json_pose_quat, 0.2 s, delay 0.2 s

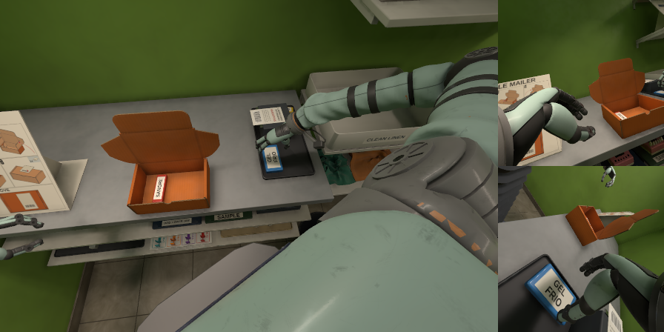R 369 -365 956, 18 -9 -98, 46 89 0, 74, tips 13 -4 104, 17 82 105, 3 82 105. L 427 243 1050, 0 -71 -71, -85 37 -37, 22, tips 13 -22 105, 18 -56 105, 4 -57 105. Base. Head -35 56. Camera 54 -41 1525, 45 -32 -84, -58 -81 1
{"right": {"position": [0.369, -0.365, 0.956], "rotation": [0.101, 0.235, 0.966, -0.024], "gripper": 0.074, "thumb": [0.013, -0.004, 0.104], "index": [0.017, 0.082, 0.105], "middle": [0.003, 0.082, 0.105]}, "left": {"position": [0.427, 0.243, 1.050], "rotation": [0.185, 0.449, -0.807, 0.335], "gripper": 0.022, "thumb": [0.013, -0.022, 0.105], "index": [0.018, -0.056, 0.105], "middle": [0.004, -0.057, 0.105]}, "base": [0.000, 0.000, 0.000], "head": [-0.618, 0.980]}

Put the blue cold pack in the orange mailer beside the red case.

{"right": {"position": [0.368, -0.367, 0.926], "rotation": [0.100, 0.239, 0.965, -0.025], "index": [0.017, 0.083, 0.105], "middle": [0.003, 0.083, 0.105]}}
